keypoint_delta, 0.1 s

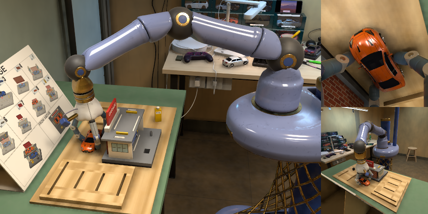R -210 656 974, 10 99 6, -37 -2 93, 65, tips 0 -40 147, 35 20 147, -35 20 147. Base. Camera 684, 0 49 87, 100 0 0

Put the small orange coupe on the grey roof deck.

R500500500493500516506501483t500505499i491495498m509496498 B500500500
